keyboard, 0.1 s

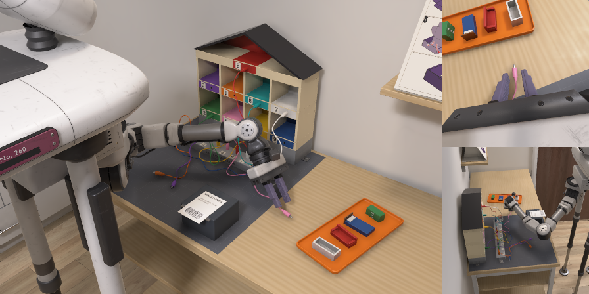R 159 821 1011, 40 78 -49, -77 0 -63, 26. Base. Camera 865, -1 53 85, 100 2 0

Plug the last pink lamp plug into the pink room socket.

> d2 f7 s1 e1
